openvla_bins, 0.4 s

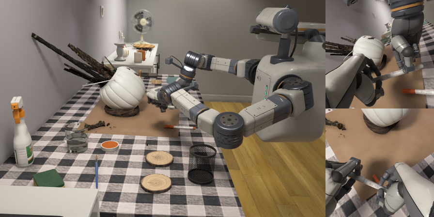R 48 4 1229, -8 96 -26, -45 20 87, 0, tips 13 36 106, 18 55 109, 7 45 62, -10 43 56, -22 42 51. L -10 -4 1200, -6 66 75, 42 70 -58, 1, tips 14 -35 105, 18 -59 110, 6 -45 63, -10 -43 56, -22 -42 51. Camera 507, 3 -94 -33

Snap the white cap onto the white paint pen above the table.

133 128 131 128 128 128 0 128 128 128 128 128 128 128 128 128 128 128 128 128 128 128 123 128 124 128 128 128 0 128 129 129 128 128 128 128 128 128 128 128 128 128 128 128
